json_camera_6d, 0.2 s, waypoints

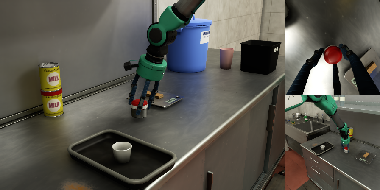R -12 43 1227, -26 85 46, -80 -46 39, 65. Camera 482, -1 -95 -31
{"arm": {"position": [-0.012, 0.043, 1.227], "rotation": [-0.539, 0.267, -0.799, -0.800, -0.460, 0.386], "gripper": 0.065}}

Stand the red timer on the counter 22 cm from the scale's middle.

{"arm": {"position": [-0.012, 0.020, 1.220], "rotation": [-0.539, 0.267, -0.799, -0.799, -0.462, 0.385], "gripper": 0.060}}
